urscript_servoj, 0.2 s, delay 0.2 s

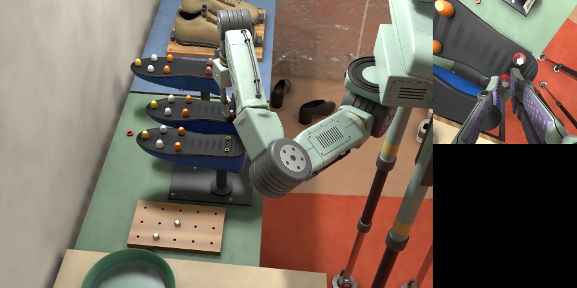R joints -60 99 61 128 -115 -106 165, 555 -30 959, 0 0 -100, -86 -52 0, 17. Torso joints 599. Base. Camera 467 1027 1869, 9 -71 -70, -99 -12 0
servoj([-1.0429, 1.7268, 1.0698, 2.2323, -2.0132, -1.8561, 2.8751])
rq_move(219)
set_torso([0.599])
set_base([0.000, 0.000, 0.0000])

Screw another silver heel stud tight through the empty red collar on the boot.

servoj([-1.0630, 1.7604, 1.0887, 2.2347, -2.0261, -1.8182, 2.6831])
rq_move(194)
set_torso([0.600])
set_base([0.000, 0.000, 0.0001])
